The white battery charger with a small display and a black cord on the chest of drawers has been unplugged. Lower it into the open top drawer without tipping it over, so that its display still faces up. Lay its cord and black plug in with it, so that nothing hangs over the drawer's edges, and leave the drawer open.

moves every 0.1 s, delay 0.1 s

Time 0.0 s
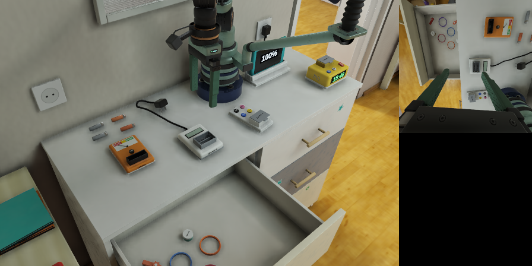C542 R505626423499600491449507586080

hold
R500503500
R499516501501499500500
R498535504502497500500
R497552510503496500500
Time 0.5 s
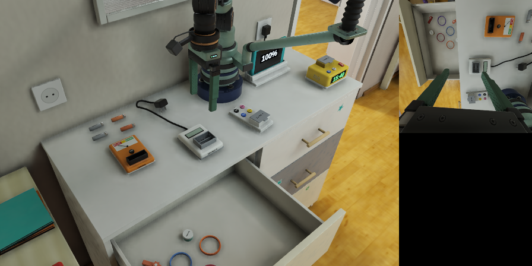C542 R504631423499600492448506585080

R497561517504496500500
R498561522504496499500
R499553524503496499500
R500537521502497500500
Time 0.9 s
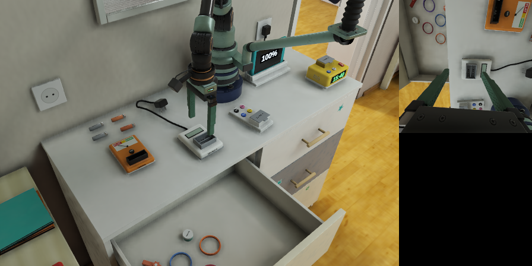C542 R503657431500600498443501582080

R501518512501498500500
R501506504
hold
hold
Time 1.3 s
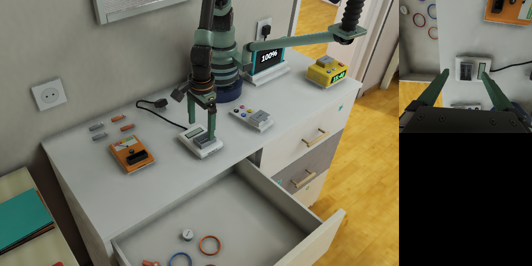C542 R504665436500600500441500581080

R500506501501499500495
R501514503500499500485
R501520503500499500500
R501522503500499500482
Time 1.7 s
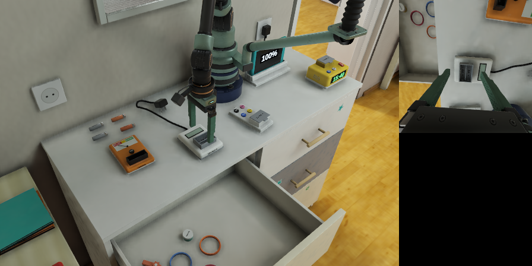C542 R504669436500600500440500580065

R501519501
R501515500
R500508500
hold
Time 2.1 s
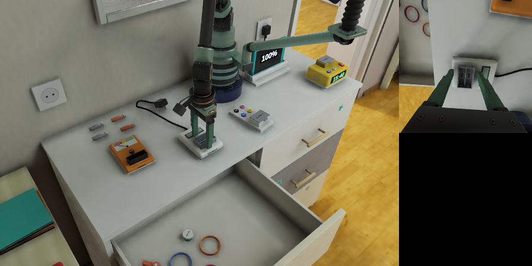C542 R504677437500600500440500580057

R500500500
R500500500500500500460
R500500500500500500460
R500500500500500500460
R500500500500500500490
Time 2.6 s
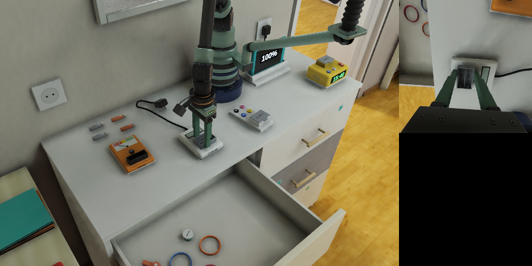C542 R504677437500600500440500580040

R500500500500500500490
R500500500500500500490
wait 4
R499492500
R499483501
R498472503
R497466504
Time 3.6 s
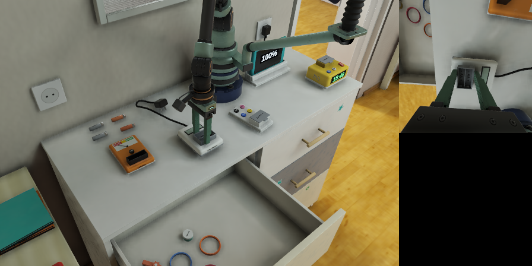C542 R504672437500600500440500580041

R497470504
R498479502
R500489501
hold
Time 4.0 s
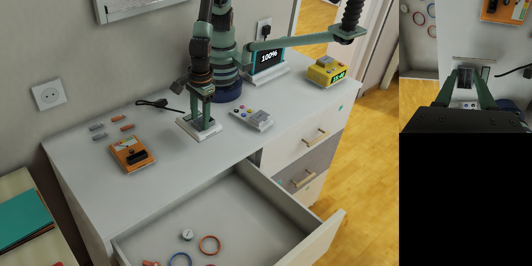C542 R503660439500600500440500580041

hold
hold
R499492501
R497483503
R496470505
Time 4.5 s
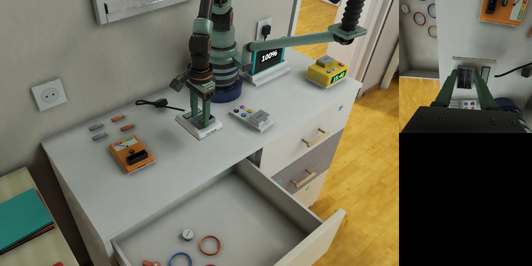C542 R503658439500600500440500580041

R495458507
R493450509
R493447509
R493446509
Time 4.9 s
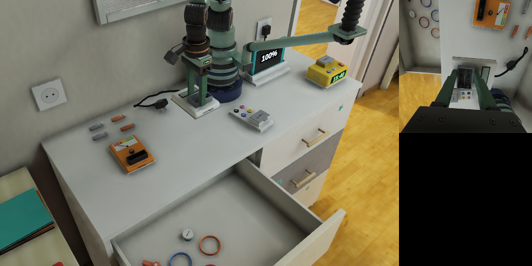C542 R500639443500600499440500580041

R493446510
R493445510
R493446509501501500500
R493446508501504500500
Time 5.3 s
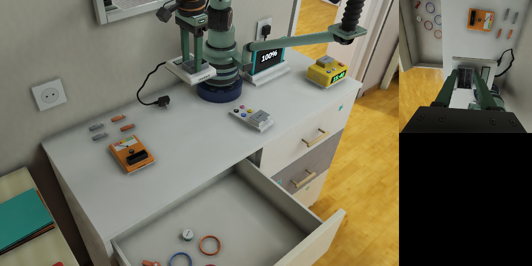C542 R497615447500600500440500580041

R495447505500508500500
R498449499500513500500
R502453494501517500500
R506466488501518500500
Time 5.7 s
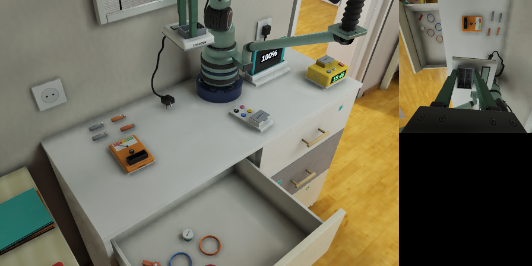C542 R495592448500600500453500588041

R508478482500518500500
R510489477500518500500
R512496474500519500500
R514500470500519500500
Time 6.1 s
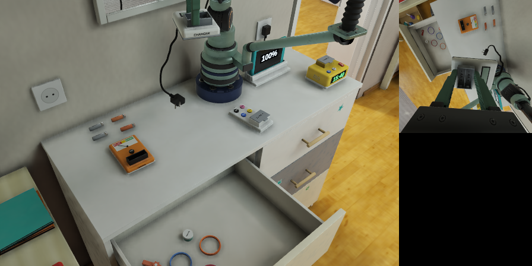C542 R499583439500600500479500598041

R516500465500518500500
R518500461500518500500
R519500458499518500500
R520500457498518500500
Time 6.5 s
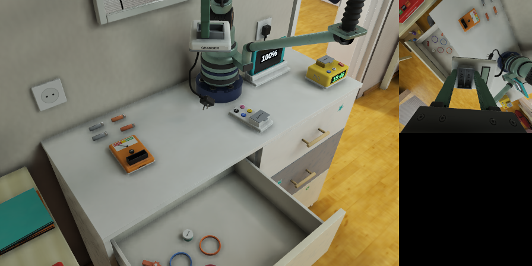C542 R507584423500600500508500600041

R520499456496519500500
R519499458494519500500
R517500461494518499500
R515503465495518499500
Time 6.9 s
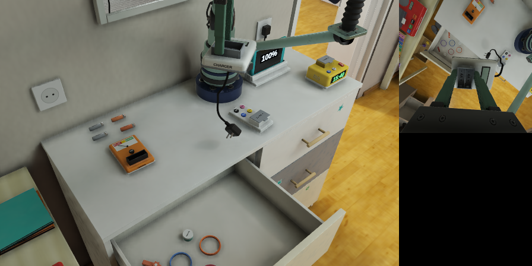C542 R515584405500600493536507593041

R514507469497518498500
R513516474499518498500
R511528478500518498500
R509540482501518498500
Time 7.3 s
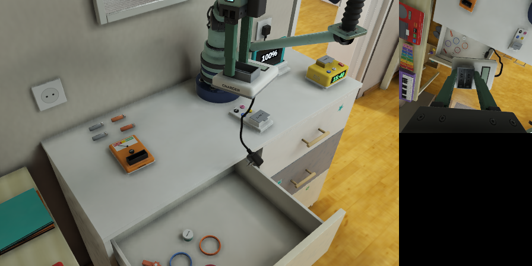C542 R521589391500599489560508579041

R507548487503518498500
R505551492505518499500
R504551496506518499500
R502551499505517500500
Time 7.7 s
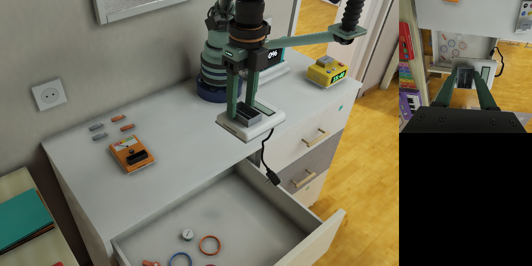C542 R524608386500600494578504563041

R501552500504515500500
R500550501503506500500
R500548501502496500500
R500543500501488500500
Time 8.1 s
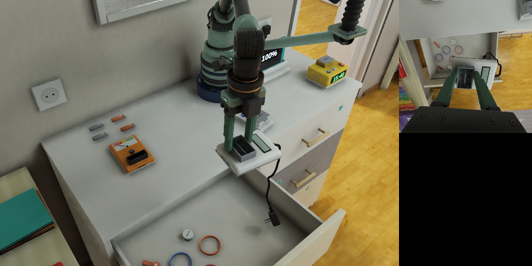C542 R524634386500600500588500547041

R500538500500483500500
R500535500500481500500
R500532500500481500500
R500531500500481500500
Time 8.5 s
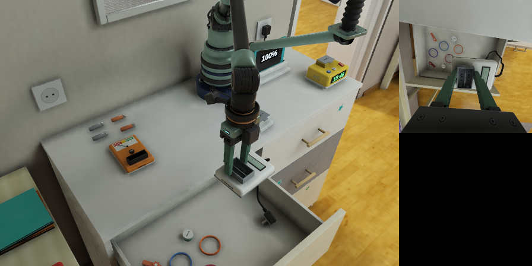C542 R524652386500600500573500568041

R500531501500481500500
R499531501500481500500
R499531500500481500500
R500531499500481500500
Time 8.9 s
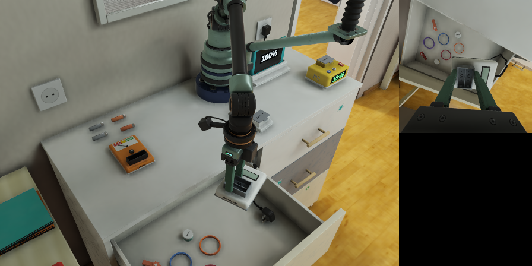C542 R524666386500600500550500586041

R500532500500481500500
R500531500500482500500
R500531501500482500500
R500531501500481500500
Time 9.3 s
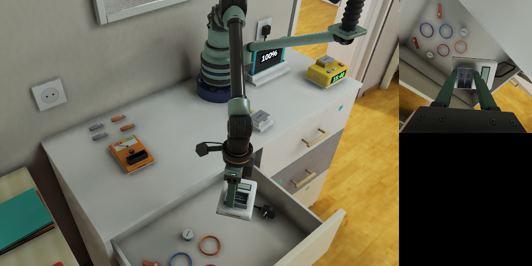C542 R524681386500600500524500597041

R500531502500481500500
R500531505500481500500
R500531508500481500500
R500531510500481500500
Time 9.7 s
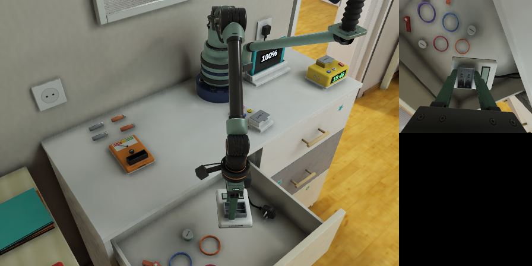C542 R524695388500600500494500600041

R500531511500481500500
R500526511500482500500
R500521510500483500500
R500513506501487500500
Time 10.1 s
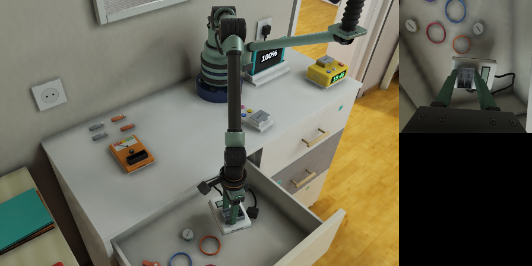C542 R524708392500600500466500594041

R500506504501492500500
hold
R499499500500499500500
hold
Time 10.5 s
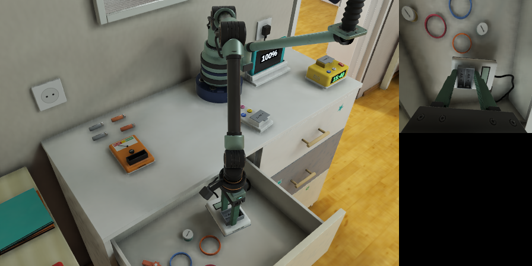C542 R524711394500600500457500590041

R500499500
hold
R500500500500499500500
R500505501500495500500
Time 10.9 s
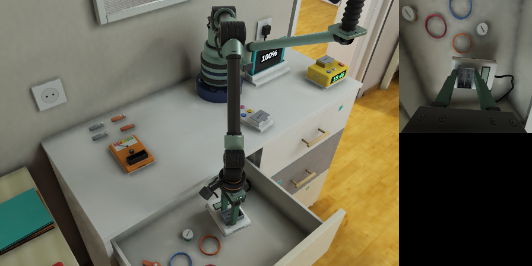C542 R524711394500600500456500590041

R500511503500491500500
R500516504500487500500
R500518504501485500500
R500517503501488500500
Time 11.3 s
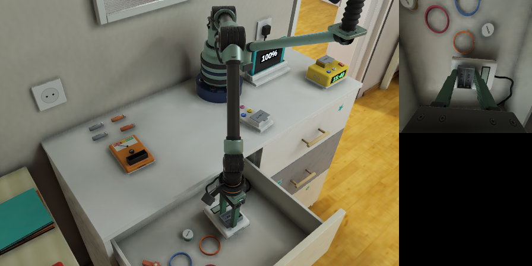C542 R524716395500600500443500582041

R500515502500492500500
R500513501
R500510501
R500505500
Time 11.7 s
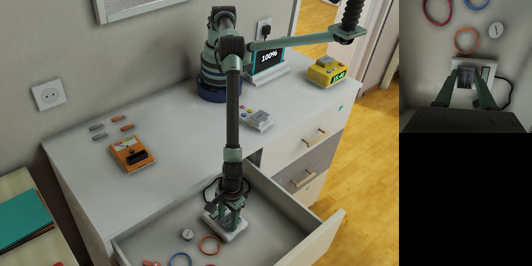C542 R524723396500600500435500576041

hold
hold
R500502500500500500519
hold
hold
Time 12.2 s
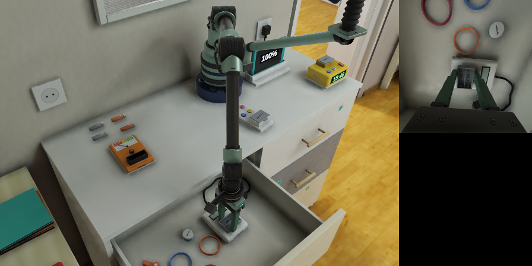C542 R524724396500600500435500576055

hold
hold
hold
R500492500
R500482500500500500505
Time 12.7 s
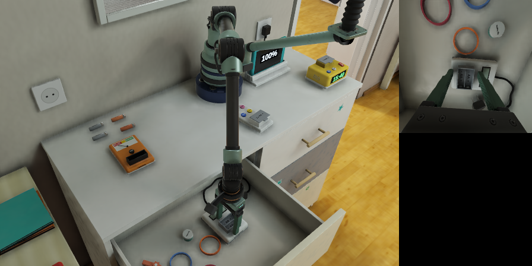C542 R524724396500600500435500576060

R500470499
R500461499498500500509
R500455496494500500500
R500453493490500500504
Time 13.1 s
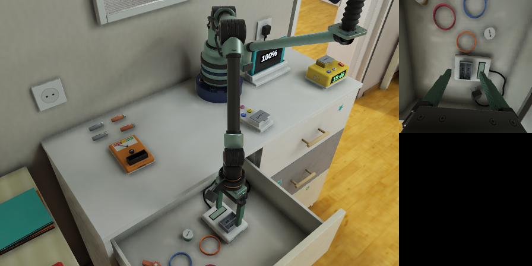C542 R524709395500600497435502576069

R500455491487500500500
R501458489484500500503
R501460488484500500500
R500459488484500500503
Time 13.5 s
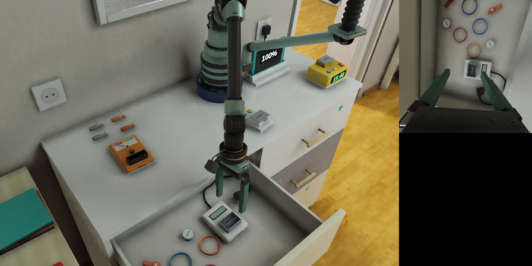C542 R524689391501597475435519573076

R500460489484500500500
R500465491486500500500
R501473493489500500500
R500482495493500500500
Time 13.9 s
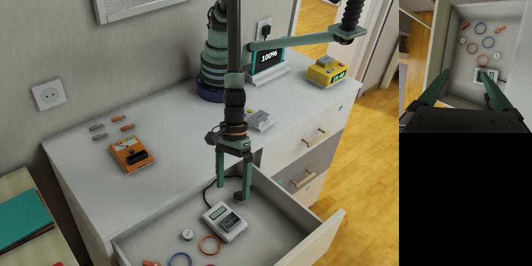C542 R524673387501589454435536567079

R500491497497500500500
R500498499499500500500
hold
R500500500
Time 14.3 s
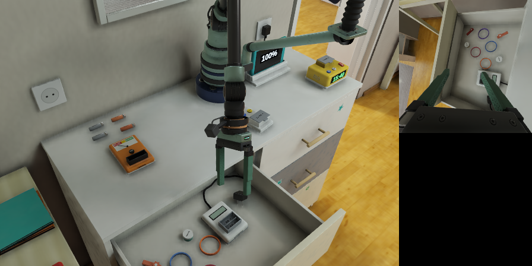C542 R524669386501587450435539565079

hold
hold
hold
hold
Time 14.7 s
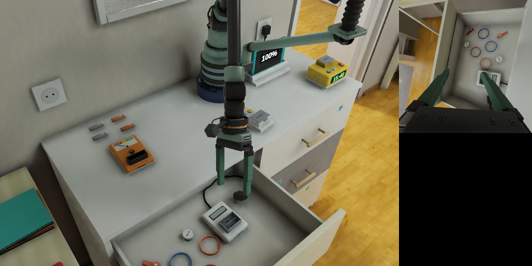C542 R524669386501587450435539565079

hold
hold
hold
hold
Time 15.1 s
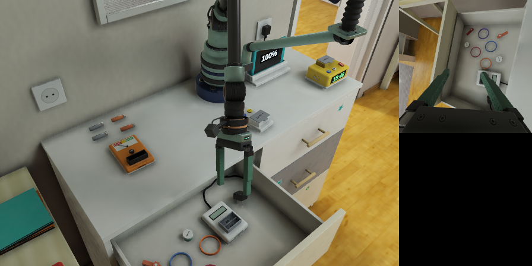C542 R524669386501587450435539565079

done
